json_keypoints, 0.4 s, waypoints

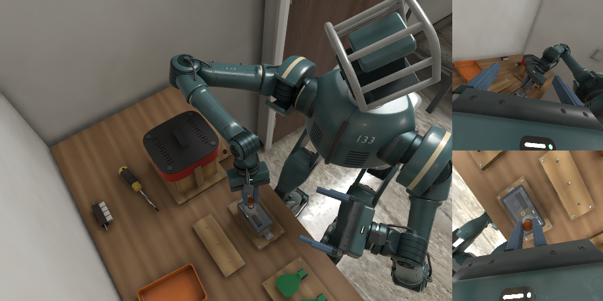R 375 -114 102, 19 26 -95, 80 -60 -1, 19. L 384 68 294, 25 -97 -7, -95 -26 17, 110. Base. Camera 729 133 1090, -38 -35 -85, -63 77 -4
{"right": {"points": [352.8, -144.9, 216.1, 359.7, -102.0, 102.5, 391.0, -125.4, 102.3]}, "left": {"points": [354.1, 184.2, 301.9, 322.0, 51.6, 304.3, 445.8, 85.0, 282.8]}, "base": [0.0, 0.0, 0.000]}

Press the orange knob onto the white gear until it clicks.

{"right": {"points": [351.3, -144.0, 209.9, 366.7, -107.5, 96.2, 382.7, -119.5, 96.3]}, "left": {"points": [354.0, 184.2, 301.9, 322.0, 51.5, 304.3, 445.7, 84.9, 282.9]}}
